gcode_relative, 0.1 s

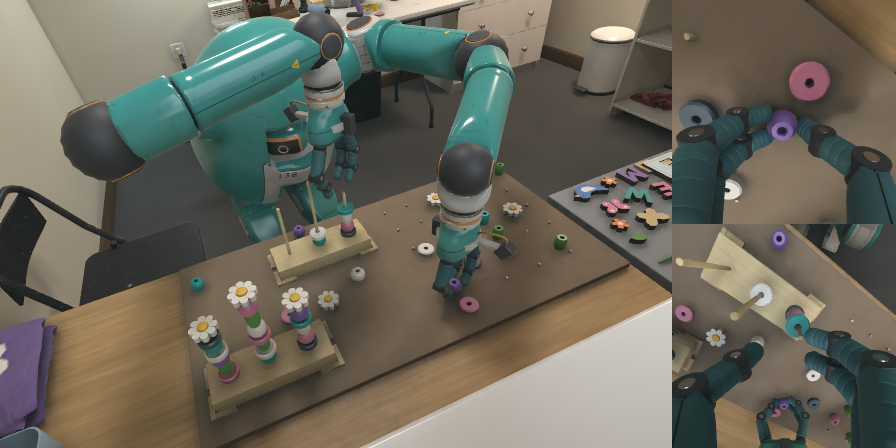R 402 -64 180, -1 -1 -100, -44 90 0, 35, tips 0 -27 146, 12 26 147, -12 26 147. L 608 22 31, 0 0 -100, 30 -95 0, 19, tips 0 19 146, 12 -18 147, -12 -16 146. Base. Camera 909 -345 581, -67 35 -65, 55 83 -12

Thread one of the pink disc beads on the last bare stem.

T1 G91 G1 X8.6 Y-18.0 Z10.4 A0.0 B0.0 C0.0 S37.8
T2 G91 G1 X-4.1 Y-1.1 Z12.7 A0.0 B0.0 C0.0 S3.7
